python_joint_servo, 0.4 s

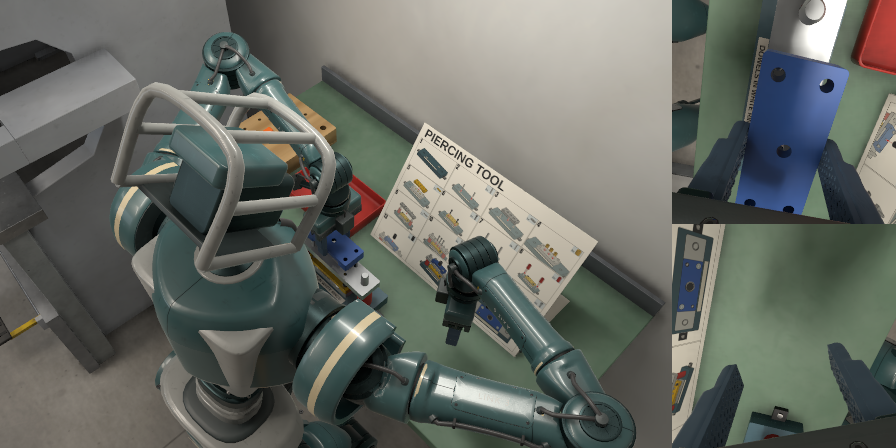R joints 109 71 -107 139 -86 86 -47, 302 -250 153, 0 0 -100, -92 -40 0, 66. L joints 109 23 -104 127 -81 75 5, 295 44 150, 1 1 -100, 99 -11 1, 52. Torso joints 422. Base. Camera -225 -448 1160, 44 41 -80, 66 -75 -2
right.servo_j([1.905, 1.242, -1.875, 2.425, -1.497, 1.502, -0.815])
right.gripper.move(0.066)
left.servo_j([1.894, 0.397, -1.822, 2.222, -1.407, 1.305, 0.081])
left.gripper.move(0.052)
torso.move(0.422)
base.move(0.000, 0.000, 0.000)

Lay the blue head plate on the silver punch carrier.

right.servo_j([1.904, 1.243, -1.876, 2.425, -1.499, 1.501, -0.815])
left.servo_j([1.858, 0.388, -1.858, 2.228, -1.472, 1.276, 0.104])
left.gripper.move(0.042)
